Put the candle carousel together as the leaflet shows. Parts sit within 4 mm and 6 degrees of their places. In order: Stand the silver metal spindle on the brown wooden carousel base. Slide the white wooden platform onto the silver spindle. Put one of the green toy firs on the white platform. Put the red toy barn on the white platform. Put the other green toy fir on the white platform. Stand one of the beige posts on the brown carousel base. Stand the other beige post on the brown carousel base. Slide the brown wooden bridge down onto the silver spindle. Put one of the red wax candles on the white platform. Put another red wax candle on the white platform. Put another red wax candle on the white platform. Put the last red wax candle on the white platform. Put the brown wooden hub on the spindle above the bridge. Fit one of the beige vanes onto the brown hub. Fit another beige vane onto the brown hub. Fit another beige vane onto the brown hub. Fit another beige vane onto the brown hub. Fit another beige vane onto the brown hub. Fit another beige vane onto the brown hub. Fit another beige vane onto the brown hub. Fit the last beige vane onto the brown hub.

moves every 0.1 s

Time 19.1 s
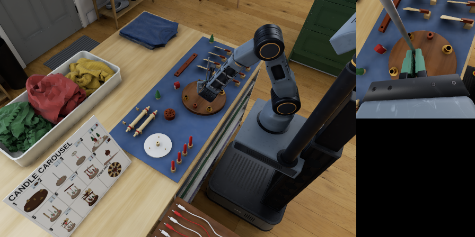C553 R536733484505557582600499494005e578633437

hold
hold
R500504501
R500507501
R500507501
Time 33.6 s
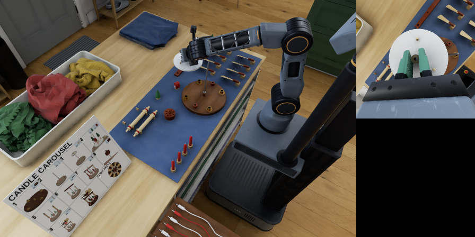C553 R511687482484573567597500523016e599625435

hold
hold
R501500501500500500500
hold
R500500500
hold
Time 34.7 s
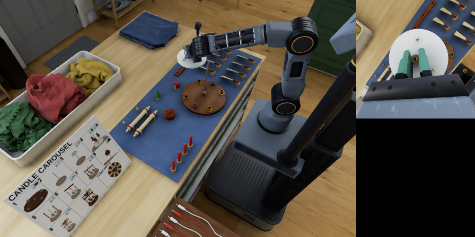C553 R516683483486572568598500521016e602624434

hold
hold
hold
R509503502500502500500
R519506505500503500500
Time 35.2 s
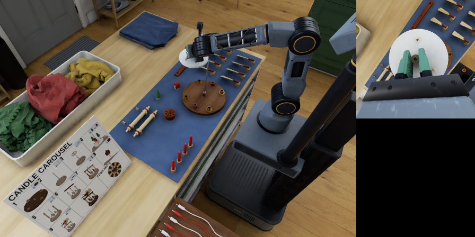C553 R519684484487572568598499519016e604624434

R524507507500503500500
R525509507500504500500
R526509506500504500500
R526509506500504500500
R522510506500504500500
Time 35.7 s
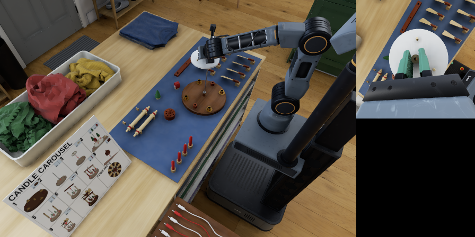C553 R533689487492572569599500512016e613623432

R517511505
R510510502500501500500
R504509500
R500508500
R499507500
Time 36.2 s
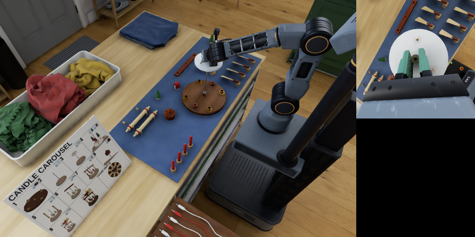C553 R536694488493572569599500511016e614623432

hold
hold
hold
R500507500
R500515500
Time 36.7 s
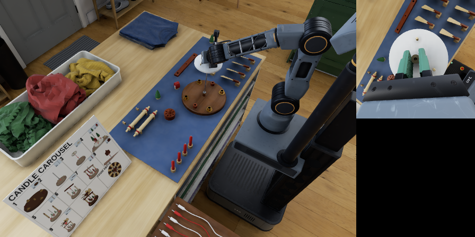C553 R536697488493572569599500511016e613623432

R500522499
R500527498
R499530497
R499533498
R500535499
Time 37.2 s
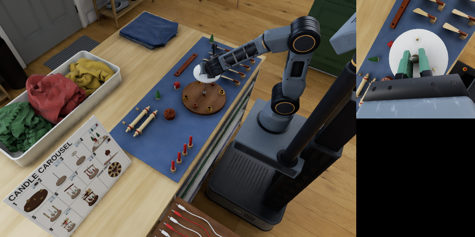C553 R536713487493572569599500511016e605624435

R500536499
R501537499
R500538499
R500538500
R500536500
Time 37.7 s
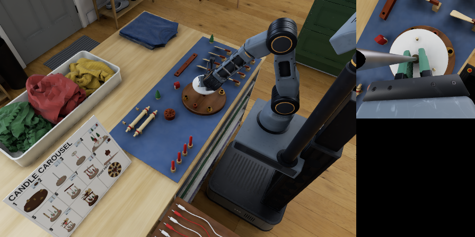C553 R536734487493572569599499511016e589628439

R501531500
R501524500
R501516500
R500510499
R500508499
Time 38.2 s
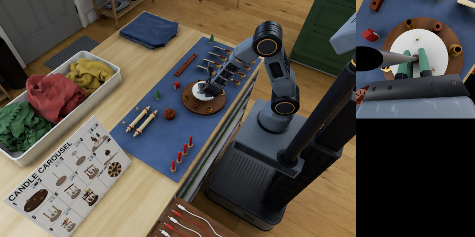C553 R537744487493572569599500511016e579633442

R500507500
R500504500
R500501500
hold
hold
R500500500500500500516
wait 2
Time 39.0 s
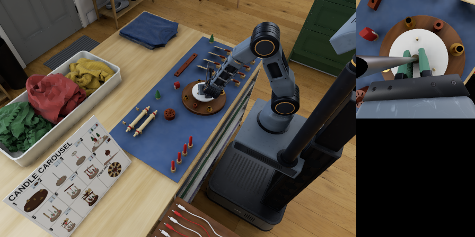C553 R536746487493572569599500511016e577634442

hold
hold
hold
hold
hold
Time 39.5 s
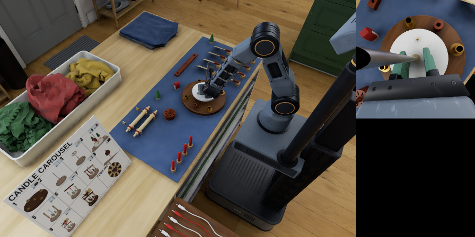C553 R536746487493572569599500511032e577634442

hold
hold
R501493494
R502486487
R502481483499500500500
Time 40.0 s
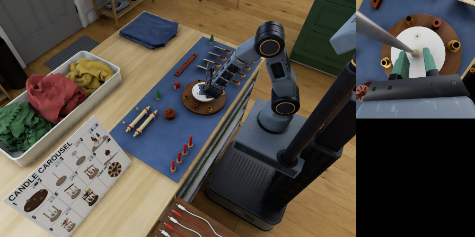C553 R537742483493572569599500511032e580632440

R502478483
R504473486497500499500
R506468490495499499500
R506466495494498499500
R506465499493498499500
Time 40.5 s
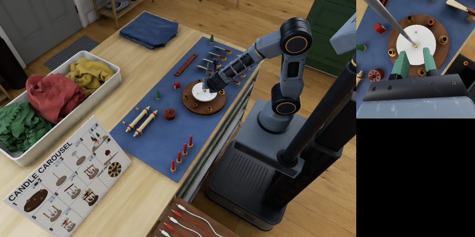C553 R540725477492578562599499513032e598625435

R506464500492498499500
R507464500492498499500
R507463500493498498500
R506460500492498498500
R508457499491498498500
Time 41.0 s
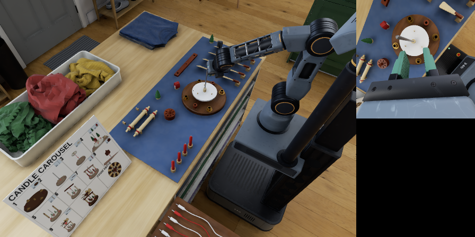C553 R543704477492587549599500517032e618623431

R509454499490498498500
R508455499491498497500
R507458500491498497500
R506466500493498498500
R505477500495499499500
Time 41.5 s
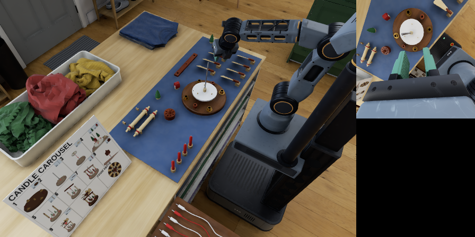C553 R547682476493594534598500521032e628624427

R502489500
hold
R500500501
hold
B500500501
B496500507
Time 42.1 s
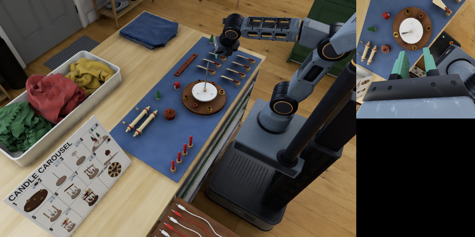C553 R547680476493594533598500521032e628624426

B490500519
R501500499500499500500 B483499534
B477499546
R500500499 B471499555
B467498563
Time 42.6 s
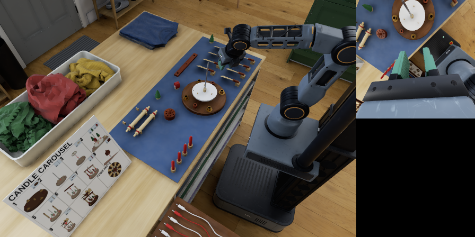C553 R550680460489594532594499535032e637624421

B465498570
B462497574
B461497573
B462497571
R500500500 B466498565
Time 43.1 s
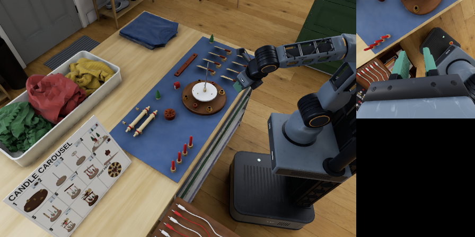C553 R563680425480594527579499562032e656624415

B470498558
B474499548
B479499538
R499500501 B486499526
B494499513
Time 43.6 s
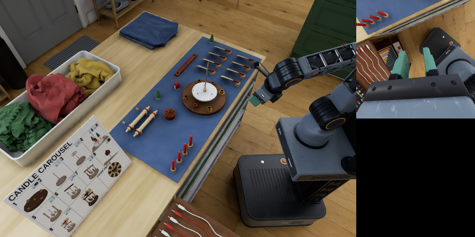C553 R574680411476594524569500573032e668624414

R499500501 B499500498
R499500501 B500500485
B500500472
R500500501500501500500 B500500460
B500500448
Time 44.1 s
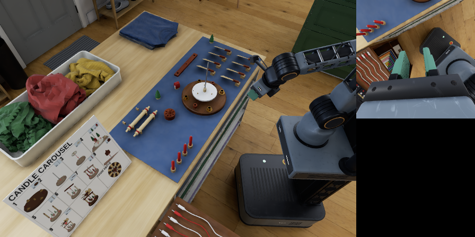C553 R574680418478594526574499567032e669624415

B500500440
B500500433
R500500501 B500500429
B499500427
B499500427
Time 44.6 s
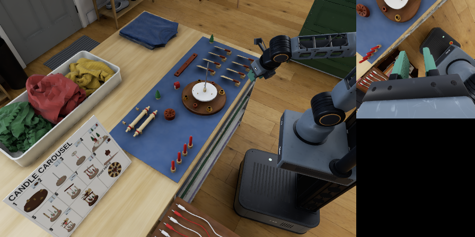C553 R580680445486594531590499543032e669624415

B500500427
B500500431
B499500440
B499500450
R500500499 B500500460
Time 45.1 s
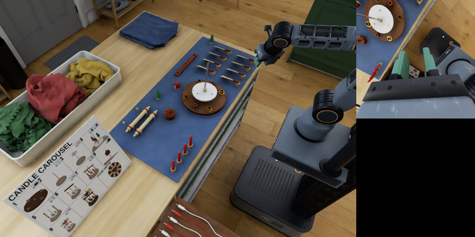C553 R590680465493594533598500521032e670624415

B500500471
B500500484
R500500499 B503500496
B513500502
B527500504
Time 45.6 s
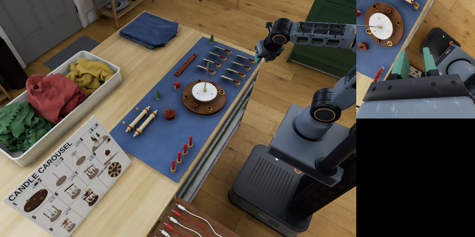C553 R591680469495594534599500517032e669624416

B541500504
B550500505
B555500506
B555500506
B550500505
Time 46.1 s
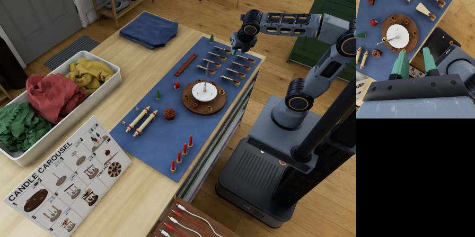C553 R565680485494594533598499518032e646624431

B541500504
B528500503
B514500501
hold
hold
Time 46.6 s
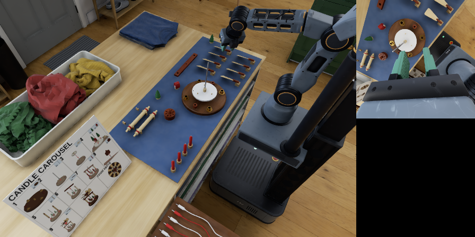C553 R556680490494594533598499519032e635624439

hold
hold
R490504498499499499514 B500500500
R479510497497498499500
R467516496496497498500
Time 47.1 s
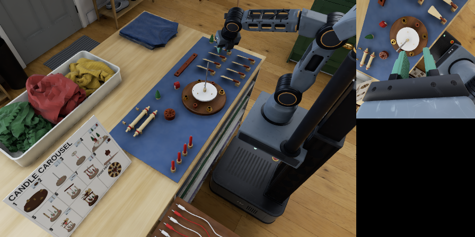C553 R549683489495595530598499521032e631624441

R461518495496498498500
R457520495496499498500
R455522495496501498500
R455522496496503498500
R456522497496505499500
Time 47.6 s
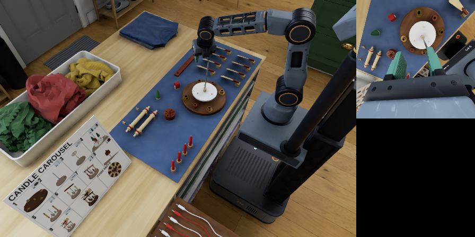C553 R526695486500597523598496520046e607625449

R456523498497507500500
R456524499498509500500
R456524500498512500500
R456524501498514500500
R457525501499514501500
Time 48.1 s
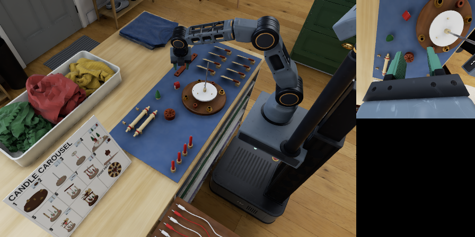C553 R501708486505598519600495498046e581637456

R458528500501514501500
R460530499502513501500
R462532498503512501500
R464535496505511501500
R467537495506509501500
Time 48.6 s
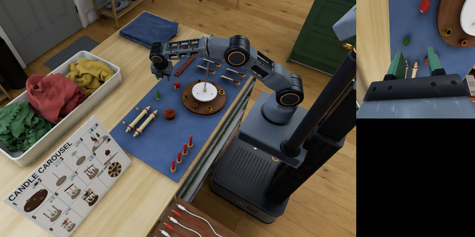C553 R480726485510597523597496475046e559658458

R471537494507506500500
R476536494507505500500
R482528495506503501500
R489519497505501500500
R495509499
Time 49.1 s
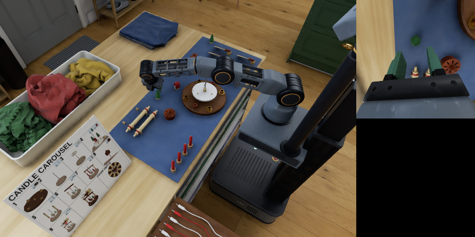C553 R470741482512594532595498469046e548682455

hold
R500500500500500501500
hold
hold
R500508503
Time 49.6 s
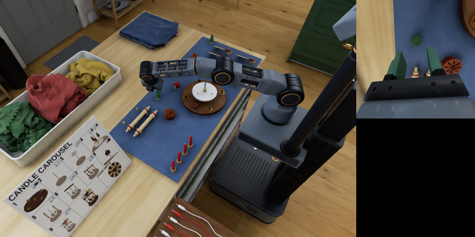C553 R470741483511594532595499469046e547683455

R501517506
R502524508
R503525508
R503523508
R502520507
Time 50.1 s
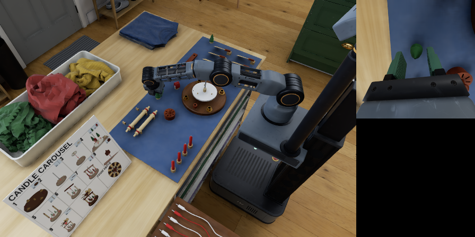C553 R471754487511594532595499469046e547687457

R502516505
R501512504
R500506502
R500502501
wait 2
R500500500500500500460
R500500500500500500460
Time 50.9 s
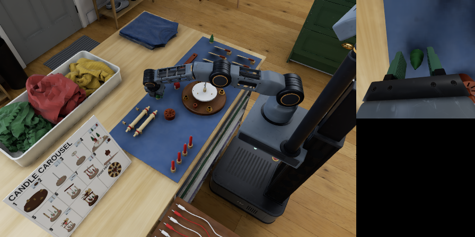C553 R472758488511594532595499469046e547690458

R500500500500500500460
R500500500500500500460
R500500500500500500464
hold
hold
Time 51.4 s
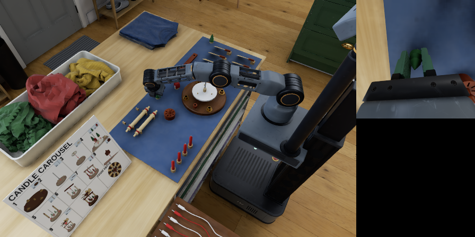C553 R472758488511594532595499469025e546690458

hold
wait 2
R501490500
R504480500500501500500
R513476499500505500500
R523479497500510500500
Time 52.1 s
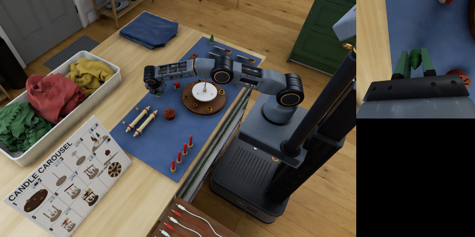C553 R474752488512594532594499466025e548681458

R532483496500513500500
R539486496500516499500
R542488496500517499500
R542488496499518500500
R542488495499518500500
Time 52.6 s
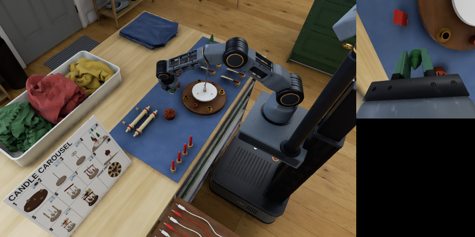C553 R495744485521594527580500441025e559659457

R542488495500518499500
R542488495500517499500
R542488495500517499500
R541489495500517499500
R537490496500516499500
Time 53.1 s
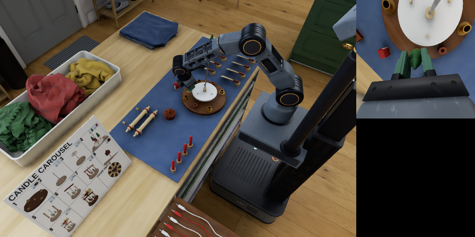C553 R516738483528594520560500420025e572643456

R528492497499512500500
R519494498499509500500
R510497499500505499500
hold
hold
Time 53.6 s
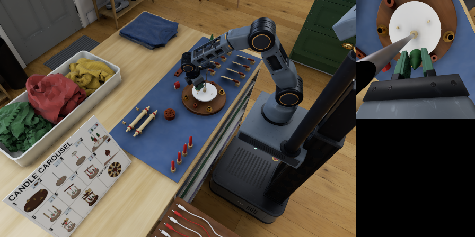C553 R527735481532594515545499411025e578638456

hold
R500508500500500501500
R501514500499500502500
R500513500
R500510500
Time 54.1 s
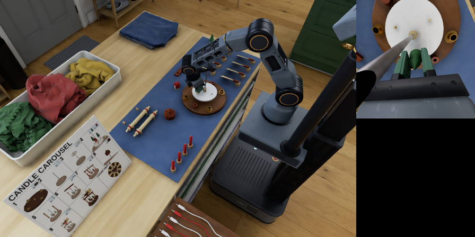C553 R527740481530594514545499411025e576640457

R500508500
R500507500
hold
R500501500
hold
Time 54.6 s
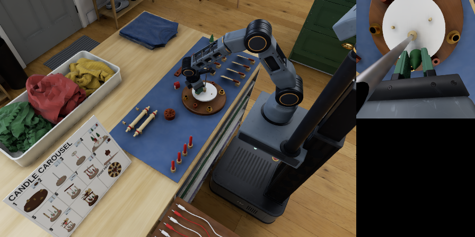C553 R527742481530594514545499411025e575641457

hold
hold
R500502500
R500504500
hold
R500501500
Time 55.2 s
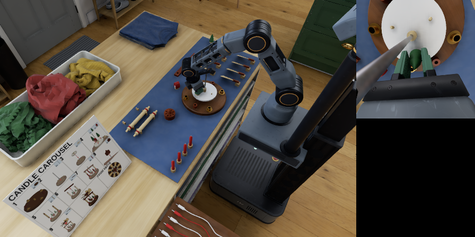C553 R527743481530594514545499411025e575641457

hold
hold
R500500500500499500515
hold
hold
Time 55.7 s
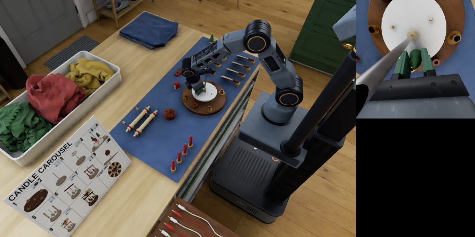C553 R527743481530594514546499411027e575641457

hold
hold
hold
R497491499500501500506
R494482497
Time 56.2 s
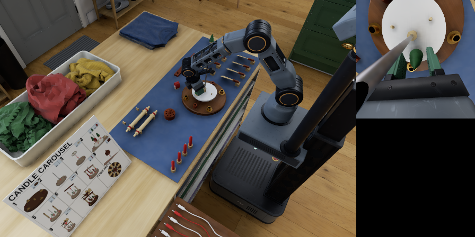C553 R527743481530594514546499411044e575641457

R493477496500500500500
R491477498
R485481503
R478487510500499500500
R473501519500499501500
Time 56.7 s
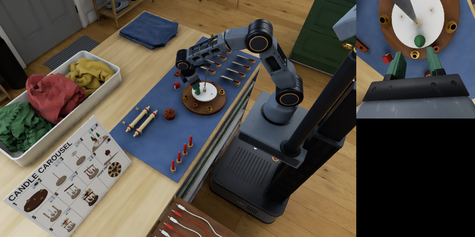C553 R519731482530594514546499411046e575641457

R469513526
R466520529499499501500
R466521530
R469520528500499502500
R472518526500499502500
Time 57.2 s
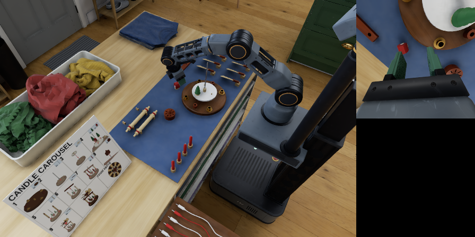C553 R502740497528595514547499412046e561658465

R477514520
R484510514
R493505507
hold
R500500500500499501500
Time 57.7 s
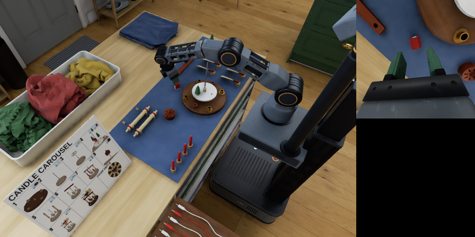C553 R495745504527595514547499412046e556669469

hold
hold
R502508501
R504516502500499500500
R505521503500498500500
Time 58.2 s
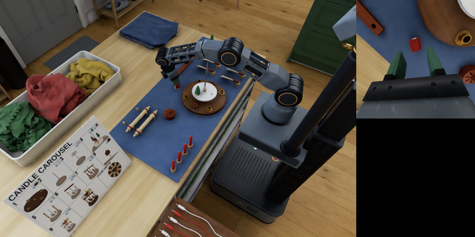C553 R495748504527595514549499413046e556670469

R506523504500498500500
R506521504500498500500
R505518503500498500500
R504514502
R503511502
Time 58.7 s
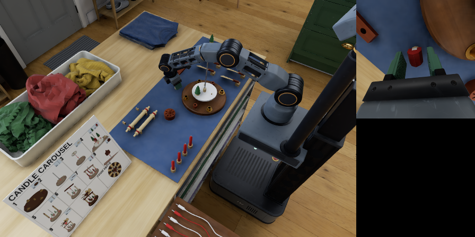C553 R498759506526595515552499414046e555672471

R502506501
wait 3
R500500500500500500460
R500500500500500500460
R500500500500500500460
hold
